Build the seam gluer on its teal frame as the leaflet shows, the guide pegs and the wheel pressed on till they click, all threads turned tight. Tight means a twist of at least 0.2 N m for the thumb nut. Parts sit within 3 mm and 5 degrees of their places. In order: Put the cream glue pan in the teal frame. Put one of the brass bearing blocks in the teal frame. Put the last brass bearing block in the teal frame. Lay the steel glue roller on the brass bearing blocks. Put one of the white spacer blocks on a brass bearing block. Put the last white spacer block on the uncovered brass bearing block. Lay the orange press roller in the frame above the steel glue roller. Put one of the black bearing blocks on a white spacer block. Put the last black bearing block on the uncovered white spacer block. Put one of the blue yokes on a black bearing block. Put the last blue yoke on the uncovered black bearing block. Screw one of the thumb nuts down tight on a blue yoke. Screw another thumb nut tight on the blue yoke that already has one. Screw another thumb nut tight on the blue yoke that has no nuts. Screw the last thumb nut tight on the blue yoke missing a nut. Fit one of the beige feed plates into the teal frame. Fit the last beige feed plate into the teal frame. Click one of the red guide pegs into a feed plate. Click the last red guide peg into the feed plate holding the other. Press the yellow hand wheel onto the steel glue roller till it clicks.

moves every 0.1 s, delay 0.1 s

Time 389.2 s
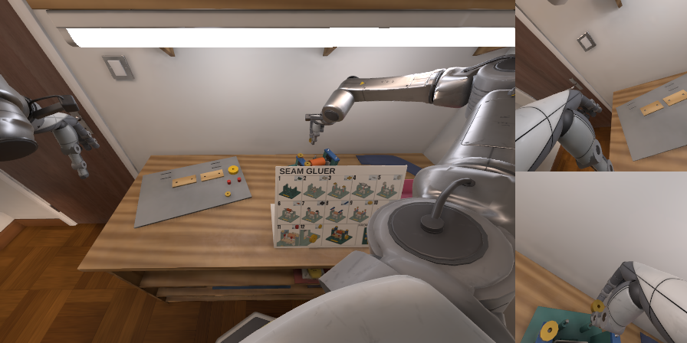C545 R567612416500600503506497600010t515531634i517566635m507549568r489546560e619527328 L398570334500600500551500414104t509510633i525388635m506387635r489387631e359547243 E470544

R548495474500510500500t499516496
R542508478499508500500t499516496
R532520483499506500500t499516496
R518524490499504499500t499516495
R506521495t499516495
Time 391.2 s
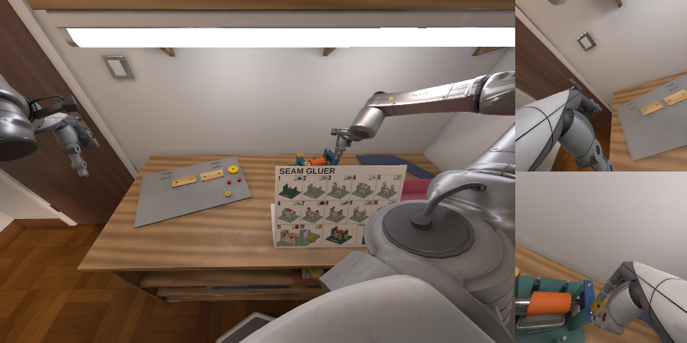C545 R591620404501600502522498597010t515531634i518566636m507549568r489546560e627523316 L398570335500600500551500414104t509510633i525388635m506387635r489387631e359547243 E470544

Rt499516496
R500499497501500501500t499516495
R501501496503500502500t499516495
R501503496503500502500t499516495
R500503497t499516496
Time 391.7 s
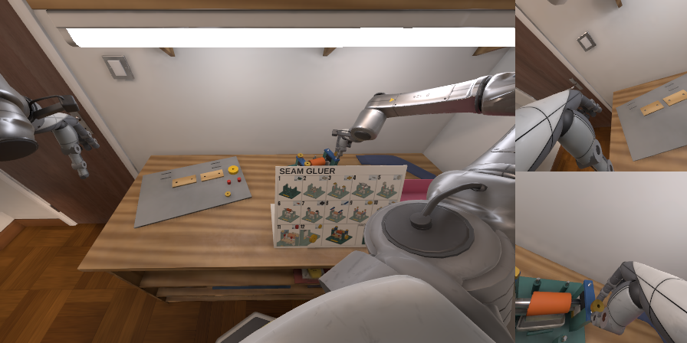C545 R591621403499600504523496597010t515531634i518566636m507549568r489546560e627523316 L398570335500600500551500414104t509510633i525388635m506387635r489387631e359547243 E470544

R500503498t499516496
R500504499t499516496
R501503499500504500500t500516495
R502501499500512500500t500516495
R501501499500518500500t500516496
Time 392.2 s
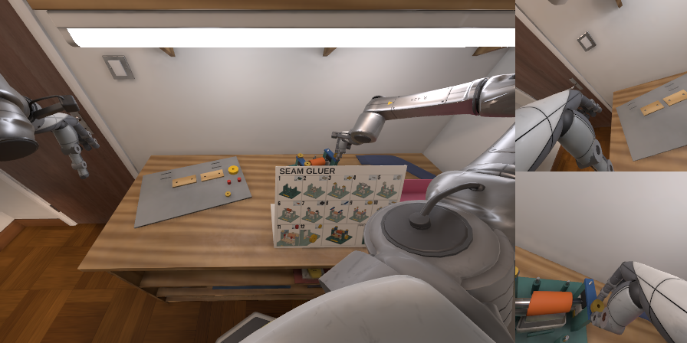C545 R592623403499600505529495595010t515531634i518566636m507549568r489546560e627524317 L398570335500600500551500414104t509510633i525388635m506387635r489387631e359547244 E470544

R498500499500519500500t500516496
R497498498500519499500t500516496
R498498496500520499500t500516495
R498498496500520499500t500516496e489503516
R499499498500519500500t500515496e489504516
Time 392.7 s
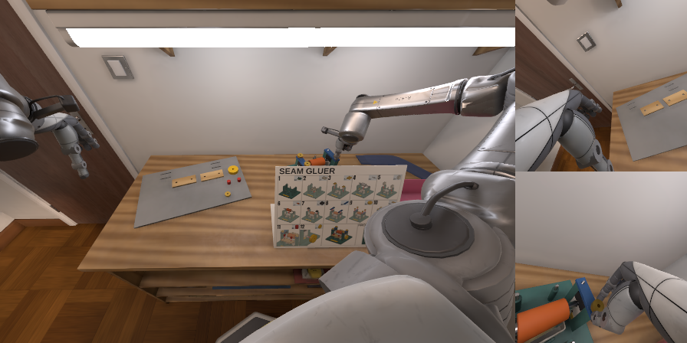C545 R592623402501600505561496579009t516532634i518567636m507549568r489546560e623526322 L397570335500600500551500414104t509510633i525388635m506387635r489387631e359547243 E470544

R499498499500518500500t499514496
R499499498500517500500t500514496
R499499498500516499500t500514496
R499498498500515499500t500514496
R499499499500515500500t500514496
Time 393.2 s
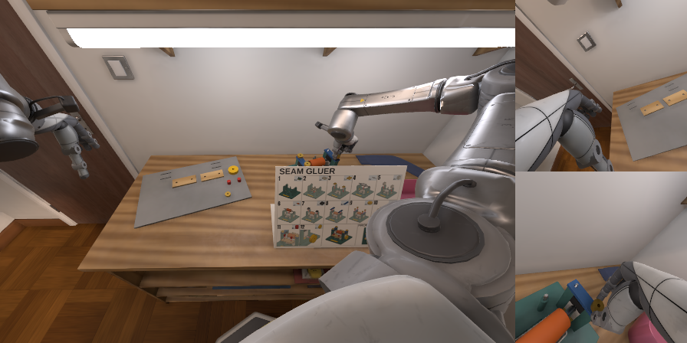C545 R592623403502600505581495558010t516532634i518567636m507549568r489546560e619529328 L398570334500600500551500414104t509510633i525388635m506387635r489387631e359547243 E470544

R499499498500515500500t500514496
R499498498500514500500t500514496
R499499498499514500500t500514496
R499499498499515500500t500514496
R499498498500515499500t500514496
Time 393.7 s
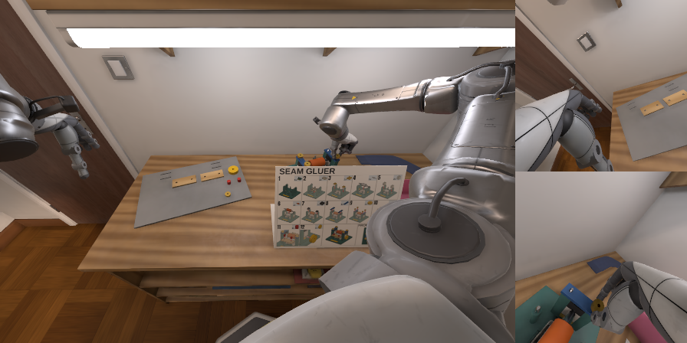C545 R592623402503600504593496537009t516532634i518567636m507549568r489546560e616531332 L398570334500600500551500414104t509510633i525388635m506387635r489387631e359547243 E470544

R499498498500515499500t500514496
R499499498500515500500t500514496
R499499498500511500500t500514496
Rt500514496
R499498498500501500500t500514496
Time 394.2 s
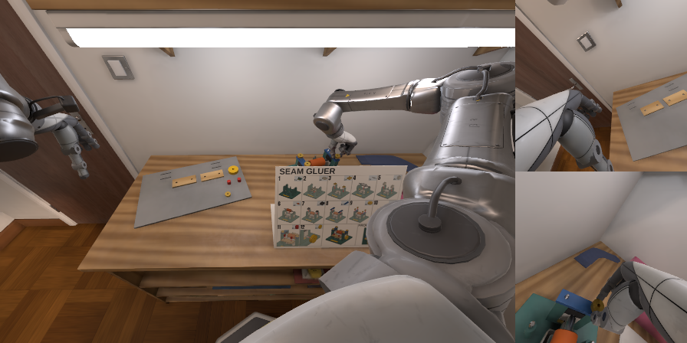C545 R592623402504600503599495515009t516532634i518567636m507549568r489546560e612534337 L398570334500600500551500414104t509510633i525388635m506387635r489387631e359547243 E470544

Rt500514496
Rt500514496
R499499498t500507499i501492498
R499499499500500501500t500501500i500500501
R499499499499500502500t500499500i500501500
R499500499498500502500
R500501495498500502500t500499500i500500499
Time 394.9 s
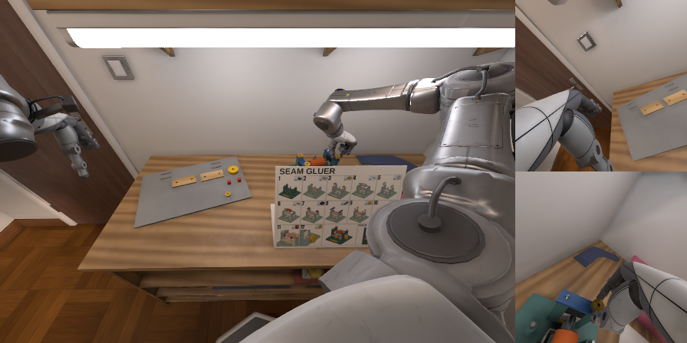C545 R591623402502600502599497514012t515531634i518570637m507549568r489546560e612534337 L398570334500600500551500414104t509510633i525388635m506387635r489387631e359547243 E470544

R501500486499500502500t500498500
R506499484t499495500i500503499m500500501
R513498489500500501500t499496500i499505499m500499505r500498505
R513498501t500498500i499504500m499498508
R505499514i499501500m499498508r500499507
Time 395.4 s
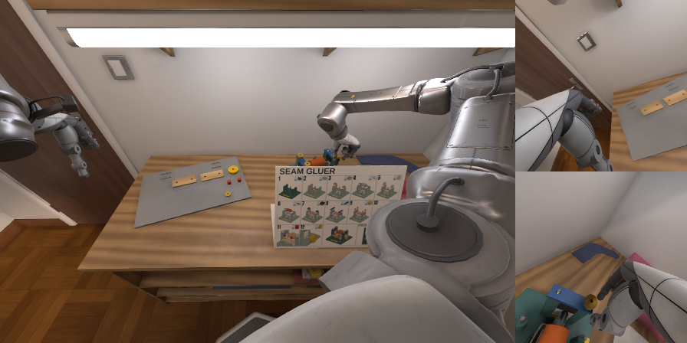C545 R594624398500600500599500514017t515527634i518573635m507548570r489546561e615532334 L398570334500600500551500414104t509510633i525388635m506387635r489387631e359547243 E470544

R498499522m499500506r500499506
R496499525m500500502r500499505
R490499519t501508499m500500502r500499503
R477499507t502510499m500500502
R474498492t501504500r500500501
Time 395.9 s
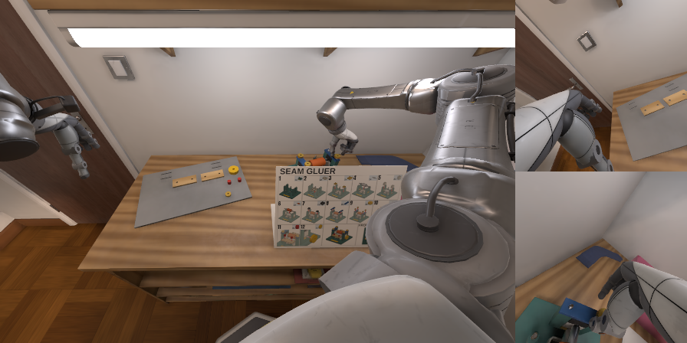C545 R593624407500600499599500514019t514525634i517574636m507547578r489543570e611535338 L398570335500600500551500414104t509510633i525388635m506387635r489387631e359547243 E470544

R486497481t500501500
R499497475t500498500
R503499470
R509499475i499489499
R523498490i499488498
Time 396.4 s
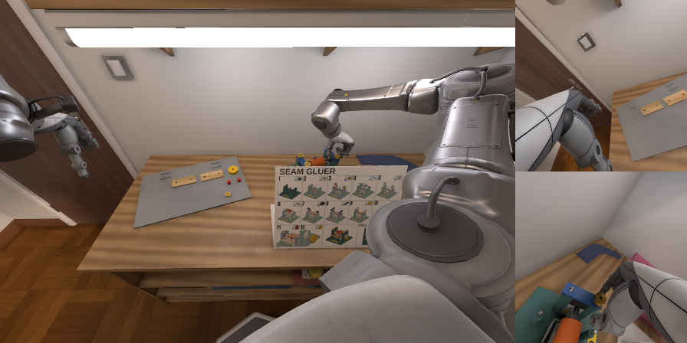C545 R588624399500600501599500515020t515528634i517582636m507547580r489543571e612534336 L398570334500600500550500414104t509510633i525388635m506387635r489387631e359547242 E470544

R526499506i499496499e503496496
R513500517i500501500
R500499523
R497498525
R490499519t501508499
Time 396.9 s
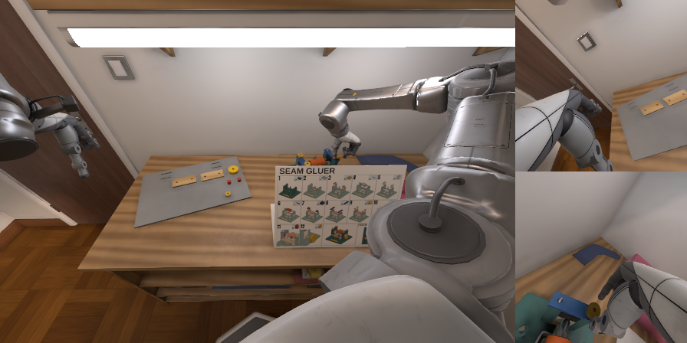C545 R595624403499600500599501514023t514521635i517573635m507547580r489543571e613533336 L398570335500600500551500414104t509510633i525388635m506387635r489387631e359547244 E470544

R476499506t502510499
R473498492t501504500
R486498480t500501500
R499498474t500499500
R504499470t500499500
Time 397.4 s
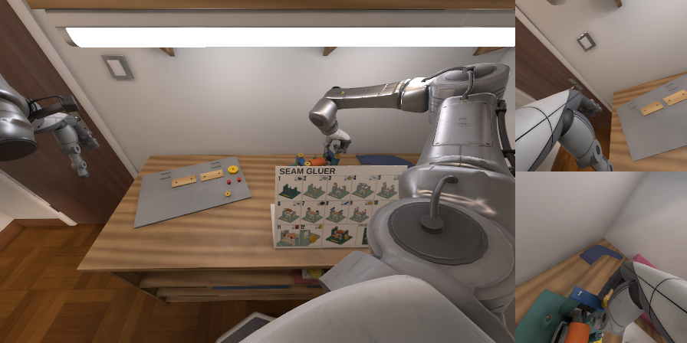C545 R587623404500600501599500515018t515529634i518580636m507547580r489543571e611534337 L398570334500600500551500414104t509510633i525388635m506387635r489387631e359546242 E470544

R510499476t500499500i499489498
R523498490i499488498
R525499506i499496499
R513500517i499500500
R500500523i500502501
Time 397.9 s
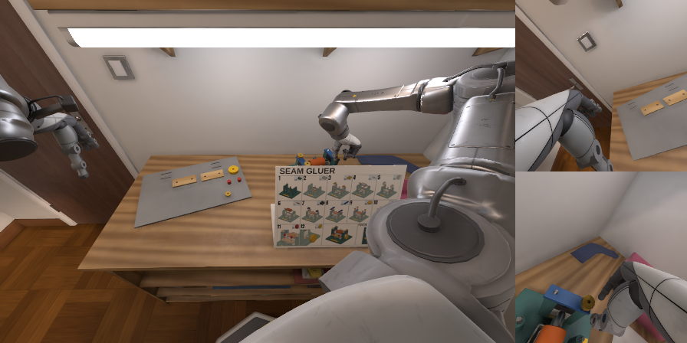C545 R595623399500600500599500514015t515528634i516572635m507547580r489543571e615532334 L398570335500600500551500414104t509510633i525388635m506387635r489387631e359547244 E470544

R497498525
R490499519t501508499
R476499506t502509499
R473498492t501504500
R487497481t500501500
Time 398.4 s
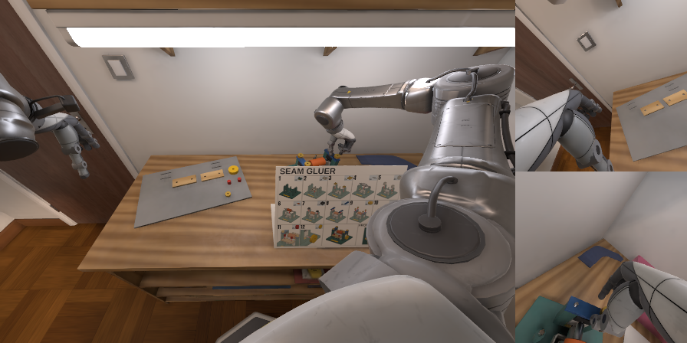C545 R588624407500600500599500514016t515529634i516574636m507547580r489543571e609535339 L398570334500600500550500414104t509510633i525388635m506387635r489387631e359547243 E470544

R499497475t500499500
R503499470
R509499475i499489498
R523498490i500488498
R526499505i500496499
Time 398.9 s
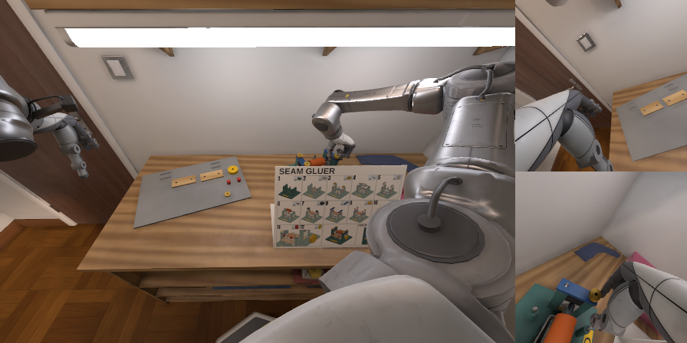C545 R590623397500600501599500514016t515528634i516574635m507547580r489543571e615532334 L398570334500600500551500414104t509510633i525388635m506387635r489387631e359547243 E470544

R514500517i500501500
R501500523
R496498525e484506516
R490499519
R476499507t502510499
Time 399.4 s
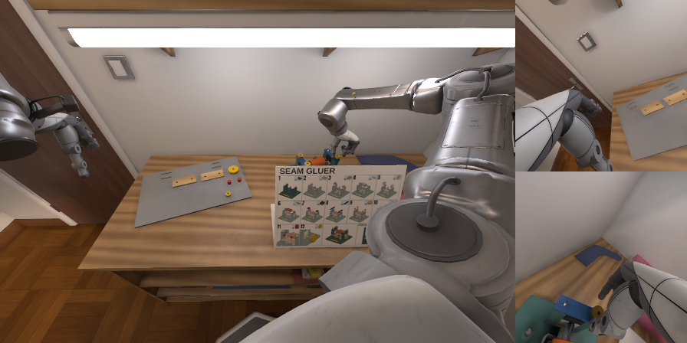C545 R594624407500600500599500514021t514522635i517573635m507547580r489543571e611535338 L398570335500600500551500414104t509510633i525388635m506387635r489387631e359547243 E470544

R474499492t501504499
R486497481t500501500
R499497475t500499500
R503499470
R509498475t500499500i499490499
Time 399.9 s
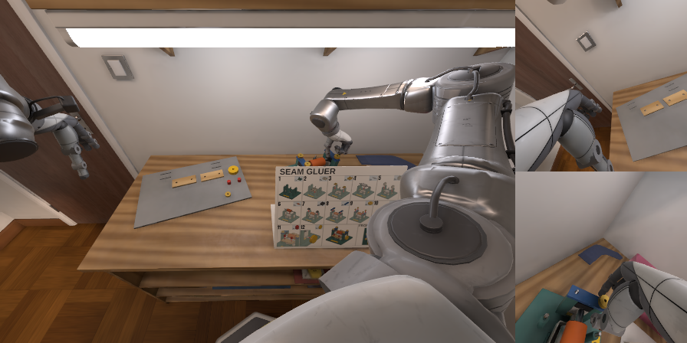C545 R588624401500600501599500514020t515529634i517583636m507547580r489543571e612533336 L398570334500600500550500414104t509510633i525388635m506387635r489387631e359547242 E470544

R522498490i500489499
R526499506i500496500
R514500517i499500500
R500500523
R496498525i500501500
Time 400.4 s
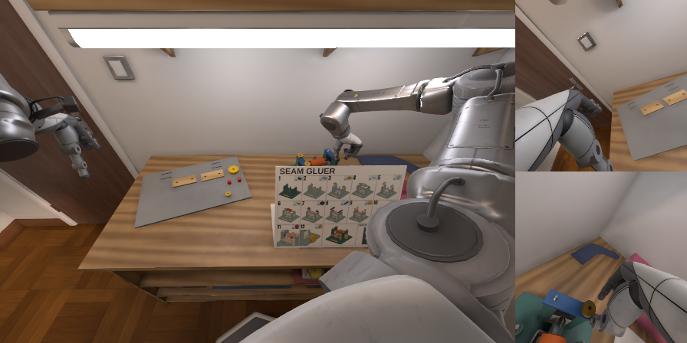C545 R595624401500600500599500514018t514525634i516573635m507547580r489543571e615533334 L398570335500600500551500414104t509510633i525388635m506387635r489387631e359547244 E470544

R490499519t501508500
R476499507t502510499
R473498492t501504500
R486497480t500501500
R500498474t500499500
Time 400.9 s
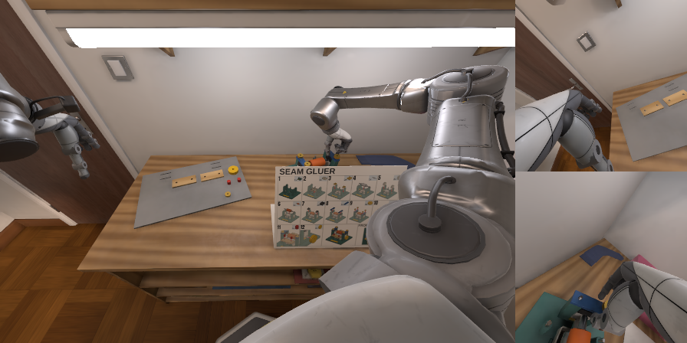C545 R587624406500600500599500514015t515529634i517574636m507547580r489543571e610535339 L398570334500600500551500414104t509510633i525388635m506387635r489387631e359547243 E470544

R504499470t500499500
R509498475t500499500i499490499
R522498490i500489498
R525499506i499496499
R514500517i499500500
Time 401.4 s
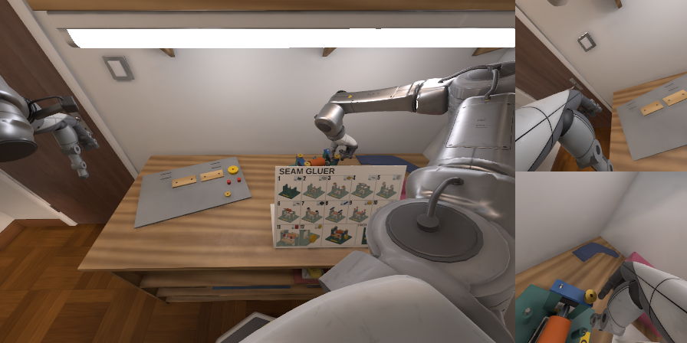C545 R594624398500600501599500514015t515528634i517572635m507547580r489543571e616533334 L398570334500600500551500414104t509510633i525388635m506387635r489387631e359547244 E470544

R501500523
R497499525e484507516
R490499519t501508499e483506516
R476499507t502510499e484505514
R474498492t501504499e490503509
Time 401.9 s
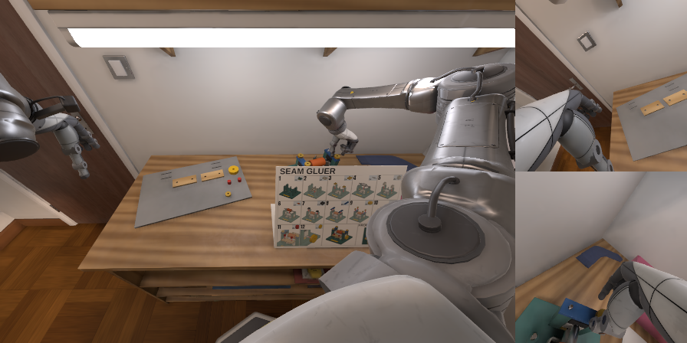C545 R592624408500600500599500514017t515527634i516573635m507547580r489543571e609535339 L398570335500600500551500414104t509510633i525388635m506387635r489387631e359547243 E470544

R486497480t500501500e500499500
R499498474t500499500e507494493
R503500470e509494491
R509498476t500499500i499490498e510495490
R523498490i501489498
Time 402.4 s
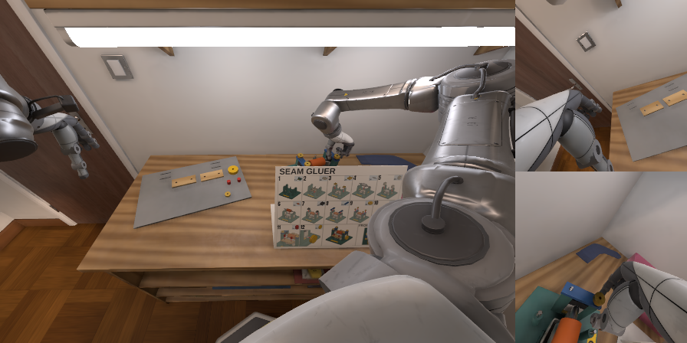C545 R588624399500600501599500514019t515529634i516581636m507547580r489543571e612532336 L398570334500600500550500414104t509510633i525388635m506387635r489387631e359547242 E470544

R527499500i500497499
R517500502i500500501
hold
Ri500501500
hold
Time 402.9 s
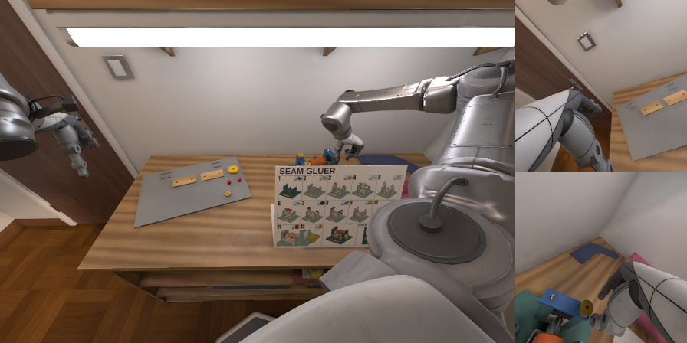C545 R596624398500600500599500514016t515528634i516574636m507547580r489543571e616531332 L398570335500600500551500414104t509510633i525388635m506387635r489387631e359547243 E470544

hold
R498498508
R496499519
R495499524
R494499525
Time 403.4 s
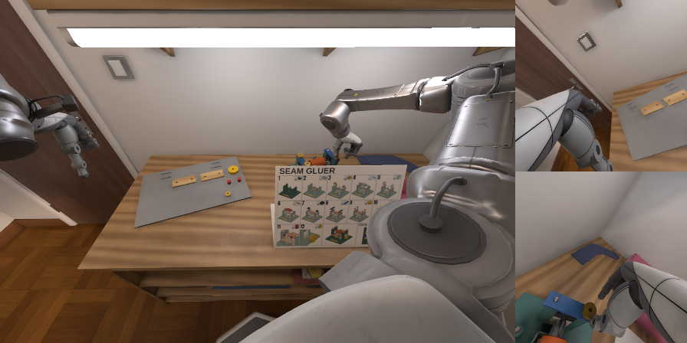C545 R595623403500600500599500514023t514521635i517574635m507547580r489543571e612533337 L398570335500600500551500414104t509510633i525388635m506387635r489387631e359547244 E470544

R483500514t502510499
R472499499t502509499
R479497485t500502500
R494497477t500499500
R503498473
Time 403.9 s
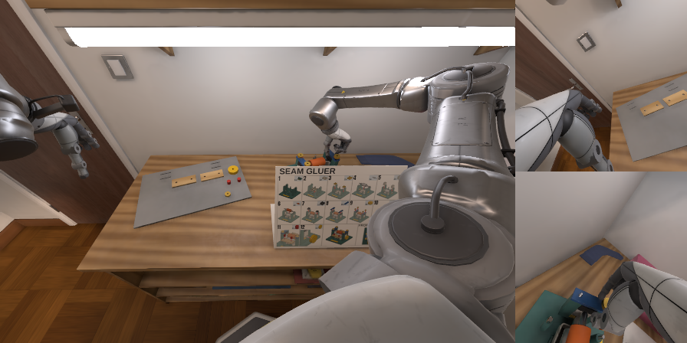C545 R587624405500600500599500514014t515530634i517574635m507547580r489543571e609534339 L398570334500600500550500414104t509510633i525388635m506387635r489387631e359546243 E470544

R505499471i499493499
R515499482t500499500i499488499
R527499497i500491499
R521500512i499498500
R506500520i500501500
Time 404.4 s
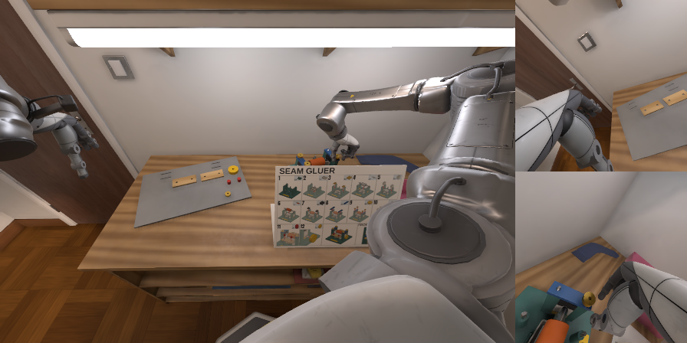C545 R595623399500600500599500514015t515528634i517572635m507547580r489543571e615532334 L398570335500600500551500414104t509510633i525388635m506387635r489387631e359547244 E470544

R497499524
R495499524i500501500
R484499513t502509499
R472499499t501508499
R478497485t500502500
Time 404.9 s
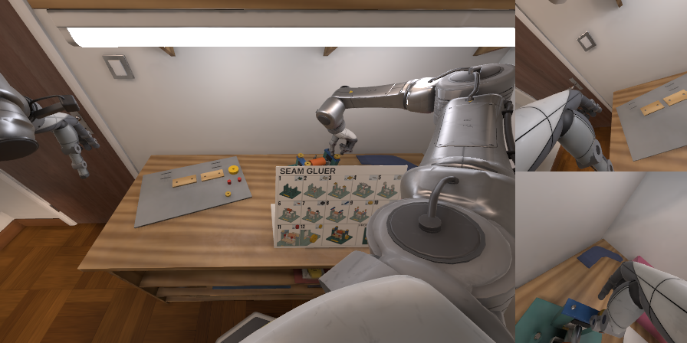C545 R590624407500600500599500514016t515528634i517573635m507547580r489543571e609535339 L398570334500600500551500414104t509510633i525388635m506387635r489387631e359546243 E470544

R493497477t500499500
R503498473
R505499470
R515498481i499489498
R527498497i500492499
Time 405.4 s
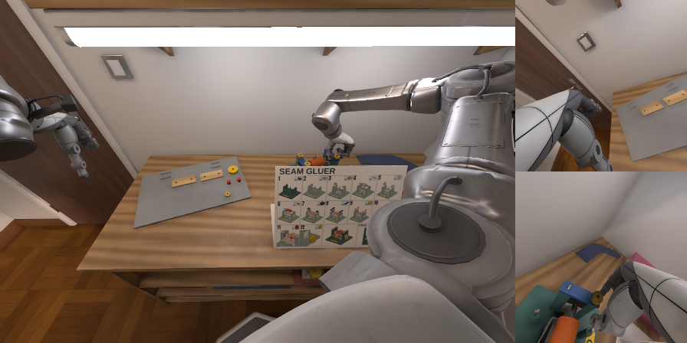C545 R588623397500600501599500515017t515528634i516576636m507547580r489543571e614532334 L398570334500600500550500414104t509510633i525388635m506387635r489387631e359546243 E470544

R521500512i500498500
R506500521i500501500
R497499525e484505516
R495498524
R483498513t502510499
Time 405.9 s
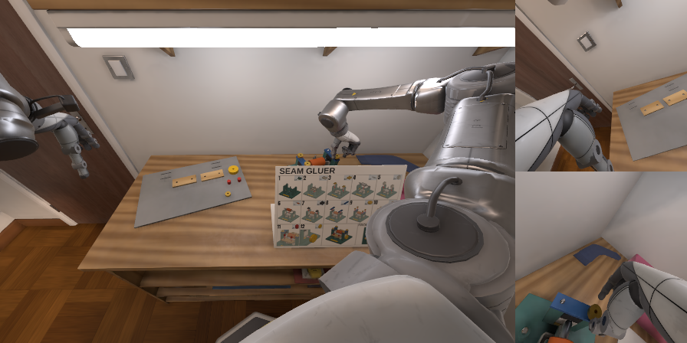C545 R594624406500600500599501514023t514521635i517573635m507547580r489543571e611534338 L398570335500600500551500414104t509510633i525388635m506387635r489387631e359547243 E470544

R472499498t501508499
R479497486t500502500
R494498477t500499500
R502498473
R506499469i497497500
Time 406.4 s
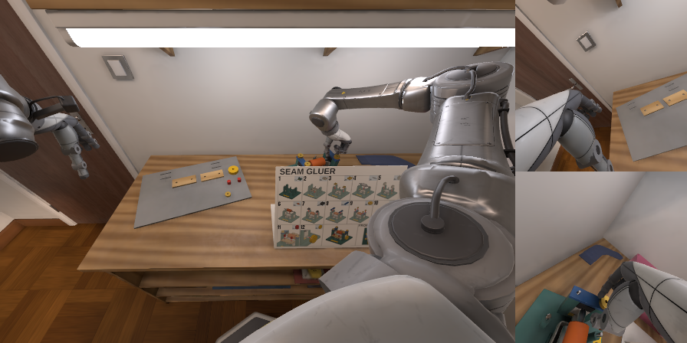C545 R587624404500600501599500515016t515529634i519576636m507547580r489543571e610534338 L398570334500600500550500414104t509510633i525388635m506387635r489387631e359547242 E470544

R517498477i496489499
R527497495i499489499
R521499512i500498500
R506501521
R497501525
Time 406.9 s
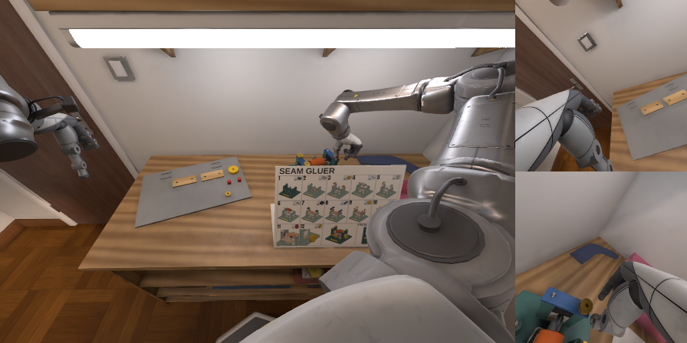C545 R595624401500600500599500514018t514526634i516572636m507547580r489543571e614533336 L398570335500600500551500414104t509510633i525388635m506387635r489387631e359547244 E470544

R495499524i500501500
R484498512t502509500
R472498498t501507500
R478497485t500501500
R493498477
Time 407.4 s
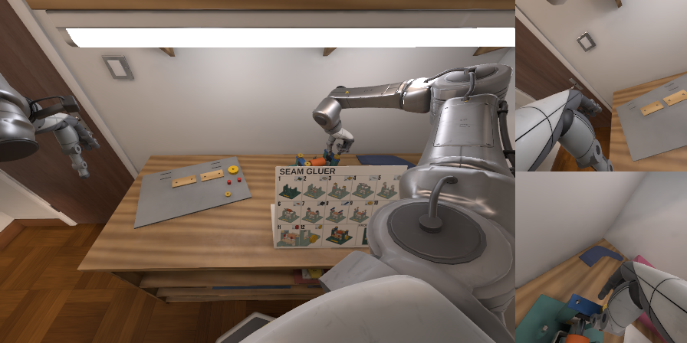C545 R589624407500600500599500514015t515529634i517574636m507547580r489543571e609535339 L398570334500600500550500414104t509510633i525388635m506387635r489387631e359547243 E470544

R503498473
R503499471i499493499
R507498482i499488498
R512498497i499491498
R510500511i499498499
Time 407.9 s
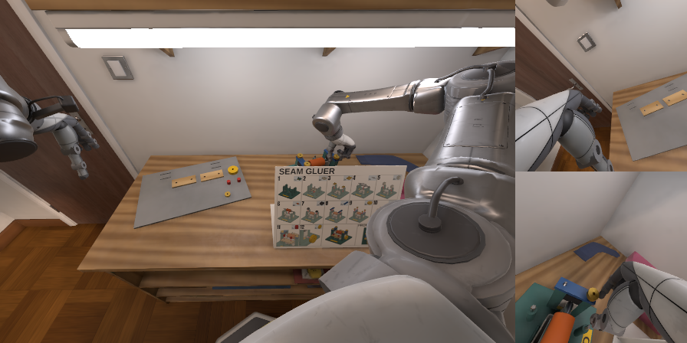C545 R589624398500600501599500514016t515528634i517573635m507547580r489543571e614533335 L397570334500600500551500414104t509510633i525388635m506387635r489387631e359547243 E470544

R503500517499498500500i500501500
R499499512500486500500i500502501
R499498503501473500500
R500497497501467500500
R500497497501468500500
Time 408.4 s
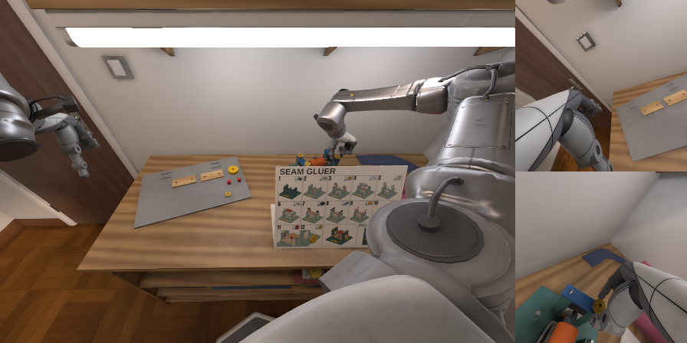C545 R591624402500600500592500538016t515528634i516574636m507547580r489543571e617531331 L398570334500600500550500414104t509510633i525388635m506387635r489387631e359547243 E470544

R500498498501479500500
R499499499500491500500
hold
R499499499
hold
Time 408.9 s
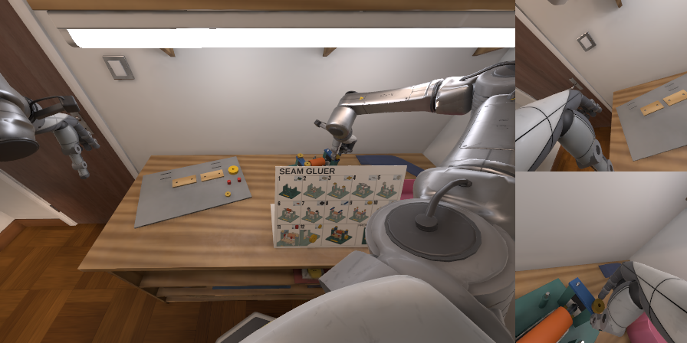C545 R591624403500600500580500560016t515528634i516574636m507547580r489543571e619530329 L398570335500600500551500414104t509510633i525388635m506387635r489387631e359547243 E470544

hold
hold
Rt500502500i500497500
R501499499t501505500i500494500
Ri500494500
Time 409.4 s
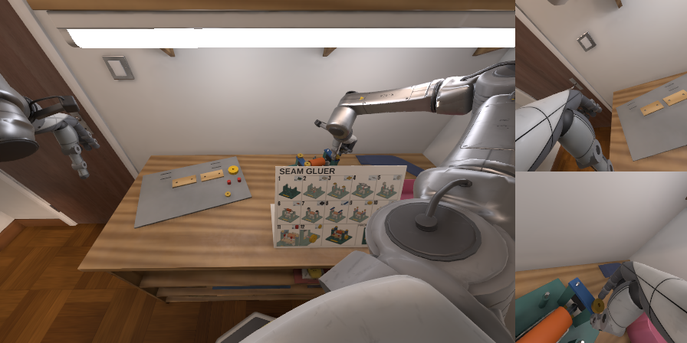C545 R591624403500600500580500560016t515528634i516573636m507547580r489543571e619529329 L398570335500600500551500414104t509510633i525388635m506387635r489387631e359547243 E470544

Rt501504500
Rt500507498i501490497
Rt502524492i504473490m500500497r500501497
Rt505539482i508460479r500500497
Rt505543478i509456475m500500496r500500497
Rt506544477m500500497r500500497
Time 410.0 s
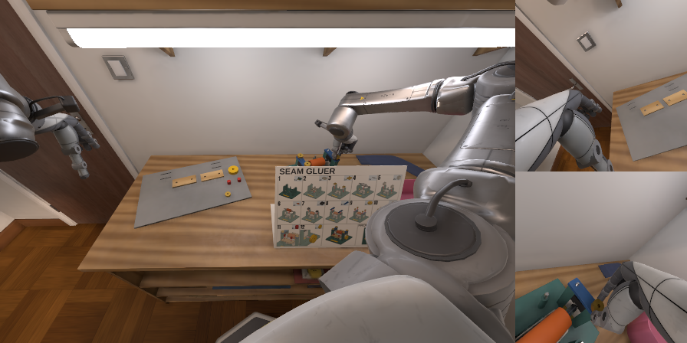C545 R591624403500600500580500560008t516533634i517567635m507547577r489544569e619529328 L398570334500600500551500414104t509510633i525388635m506387635r489387631e359547243 E470544

Rt506543477i509457475m500500497r500500497
Rt505543478m500500497r500500497
Rt505542478m500500497r500501497
Rt505542478i509455475m500500497r500501497
Rt506542478m500500497r500501497
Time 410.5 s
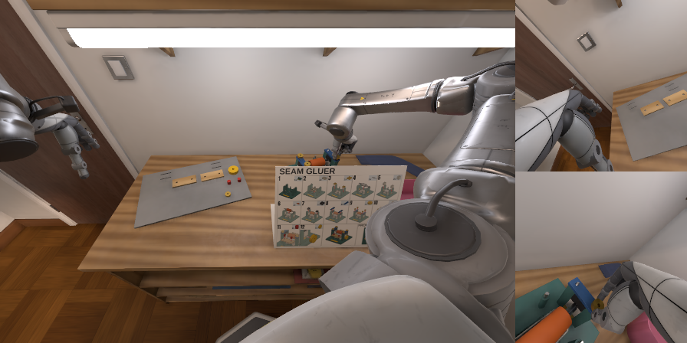C545 R591624403500600500580500561007t516534634i517568635m507547572r489544564e619529328 L398570334500600500551500414104t509510633i525388635m506387635r489387631e359547243 E470544

Rt505542478m500500497r500501497
R499499499500502500500t505542478m500501497
R499499499500511500500t505542478r500501499
R500498499500520500500t505542478m500501499r500501499
R500498499500525500500t505542478e485506517
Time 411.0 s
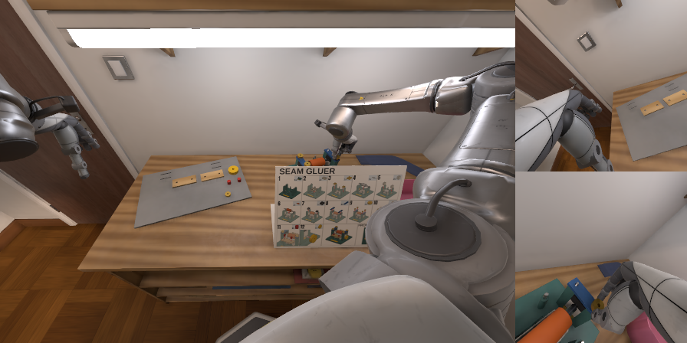C545 R591624403500600500585500553008t516534634i517569635m507548568r489546560e618531331 L398570335500600500551500414104t509510633i525388635m506387635r489387631e359547243 E470544

R499499499500524500500t505542478
R499498499500516500500t506542478
Rt506542478
Rt506542478
R500498498t506542478
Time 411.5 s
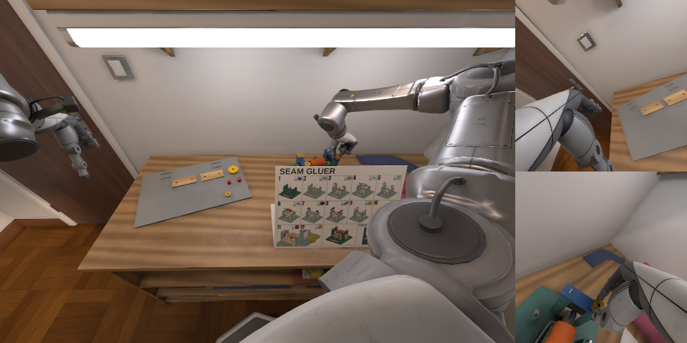C545 R591624403500600500596500529008t516534634i517569635m507548568r489546560e614532334 L398570334500600500551500414104t509510633i525388635m506387635r489387631e359547243 E470544

R500498498500502500500t506542478
R500499499500507500500t506542478
R499499499500512500500t506542478
R499498500501514500500t505542478i509456475
R500498502500514500500t505541479
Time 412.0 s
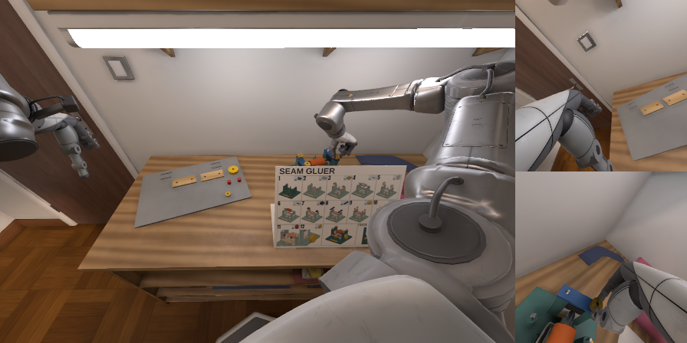C545 R591624402500600500599500516007t516535633i516568635m507548568r489546560e613533337 L398570335500600500551500414104t509510633i525388635m506387635r489387631e359547244 E470544

R500498502500509500500t505541479
Rt505542478
Rt505542478
Rt505542478
R500499499500500500500t505542478
Rt505542478
